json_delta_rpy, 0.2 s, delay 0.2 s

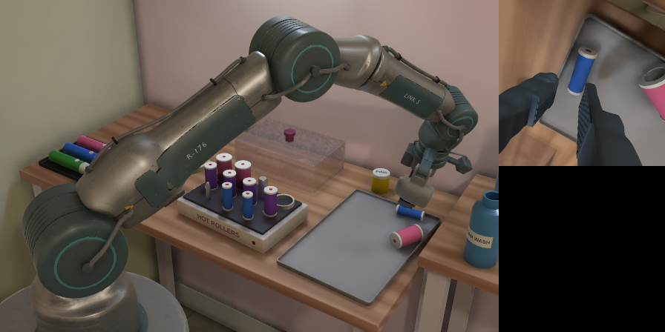R 696 -222 55, 14 29 -95, -97 -16 -19, 27. Base. Camera -366 -624 780, 68 53 -51, 60 -80 -2

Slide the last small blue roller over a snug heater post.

{"arm": {"position": {"x": 0.9, "y": 0.2, "z": -3.3}, "rotation": {"roll": -0.6, "pitch": 5.5, "yaw": 0.0}}}
